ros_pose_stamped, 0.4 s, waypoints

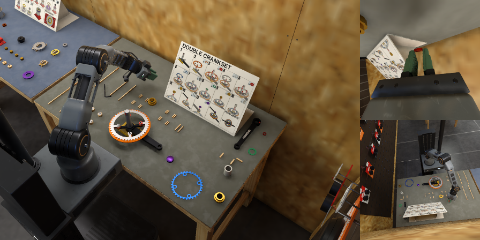R 664 115 87, 56 -41 -72, 59 80 1, 15. Base. Camera -281 -723 1273, 51 36 -78, 58 -82 0
pose: {position: {x: 0.6640, y: 0.1152, z: 0.0870}, orientation: {x: 0.292, y: 0.880, z: -0.113, w: 0.357}}
gripper: {position: 0.0153}
base: {forward: 0.0000, left: 0.0000, turn_left: 0.000}

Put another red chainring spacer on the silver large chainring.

pose: {position: {x: 0.5174, y: 0.1131, z: 0.1037}, orientation: {x: 0.398, y: 0.839, z: -0.155, w: 0.338}}
gripper: {position: 0.0000}
base: {forward: 0.0001, left: 0.0000, turn_left: 0.000}
